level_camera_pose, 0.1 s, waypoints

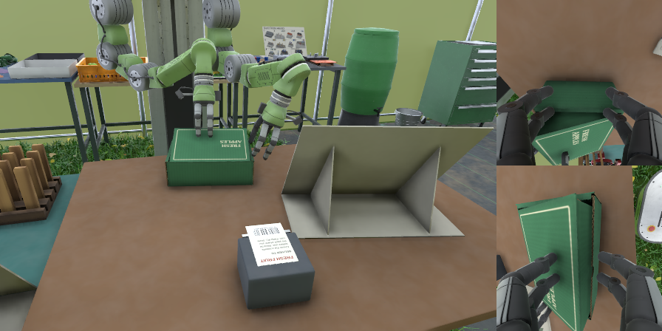R -128 376 960, 4 93 -37, -9 38 92, 60, tips 18 -40 146, 18 36 146, -18 35 146, -18 -40 147. L 46 398 907, -35 94 -4, 9 0 -100, 78, tips 19 47 146, 18 -47 147, -18 -48 147, -18 48 147. Base. Camera 486, 2 45 89, 100 -3 0
R468594490504593463491538592060t500500500i500500500m500500500r500500500 L511599477465594496509500400078t500500500i500500500m500500500r500500500 B500500500

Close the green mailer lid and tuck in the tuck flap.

R468598495501598482491518598061t500502500i500502500m500502500r500502500 L511601477466594497509500400077m500502501r500501500
